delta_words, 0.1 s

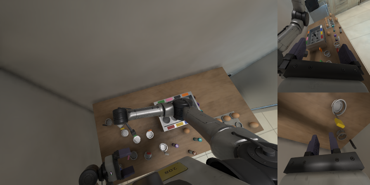R -93 739 78, 0 100 0, -64 0 -77, 30. L -42 591 -123, 94 18 28, 15 54 -83, 94. Base. Camera 902, 0 94 34, 100 0 0

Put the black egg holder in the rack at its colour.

R left 54 near 11 ccw 19 L right 0 B500500500
